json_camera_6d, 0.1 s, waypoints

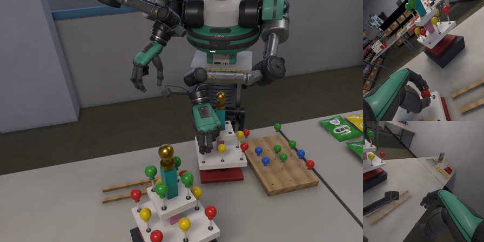R -101 -119 957, 10 86 49, -84 34 -42, 45, tips 15 17 125, 23 77 125, 7 77 125, -10 41 66, -22 39 59. L 67 82 930, 4 83 56, -28 -52 80, 18, tips 15 -29 124, 24 -60 126, 6 -63 125, -10 -43 57, -22 -42 51. Base. Camera 754, -6 -83 -56
{"right": {"position": [-0.101, -0.119, 0.957], "rotation": [0.531, 0.373, -0.761, -0.841, 0.340, -0.421], "gripper": 0.045, "thumb": [0.015, 0.017, 0.125], "index": [0.023, 0.077, 0.125], "middle": [0.007, 0.077, 0.125], "ring": [-0.010, 0.041, 0.066], "little": [-0.022, 0.039, 0.059]}, "left": {"position": [0.067, 0.082, 0.930], "rotation": [-0.960, 0.189, -0.208, -0.278, -0.525, 0.805], "gripper": 0.018, "thumb": [0.015, -0.029, 0.124], "index": [0.024, -0.060, 0.126], "middle": [0.006, -0.063, 0.125], "ring": [-0.010, -0.043, 0.057], "little": [-0.022, -0.042, 0.051]}, "base": [0.000, 0.000, 0.000]}

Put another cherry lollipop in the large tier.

{"right": {"position": [-0.101, -0.119, 0.957], "rotation": [0.527, 0.376, -0.762, -0.844, 0.337, -0.418], "gripper": 0.045, "thumb": [0.015, 0.017, 0.124], "index": [0.024, 0.076, 0.126], "middle": [0.007, 0.076, 0.125], "ring": [-0.010, 0.041, 0.065], "little": [-0.021, 0.039, 0.059]}, "left": {"position": [0.067, 0.083, 0.931], "rotation": [-0.960, 0.194, -0.201, -0.275, -0.531, 0.801], "gripper": 0.015, "thumb": [0.015, -0.030, 0.124], "index": [0.024, -0.059, 0.126], "middle": [0.006, -0.062, 0.125], "ring": [-0.010, -0.043, 0.057], "little": [-0.021, -0.041, 0.051]}, "base": [0.000, 0.000, 0.000]}
